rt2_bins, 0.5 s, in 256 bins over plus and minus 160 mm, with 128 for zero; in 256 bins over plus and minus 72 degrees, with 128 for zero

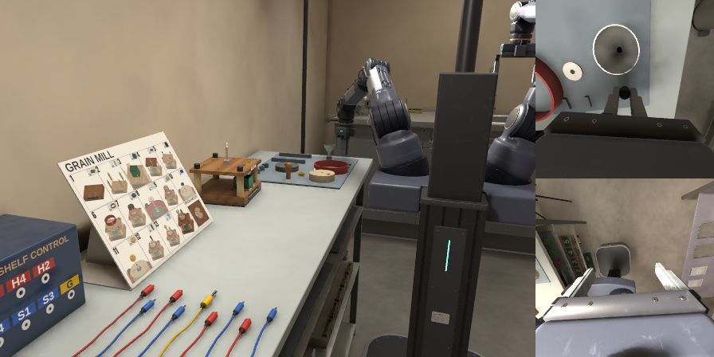R 403 -190 399, 0 0 -100, 0 -100 0, 110. L 594 439 50, 1 1 -100, 98 -17 0, 19. Base. Camera -1413 76 474, 90 33 -27, 35 -94 0

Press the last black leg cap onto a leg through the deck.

0 128 128 128 128 128 128 0 48 160 159 128 128 130 234 128 128 128
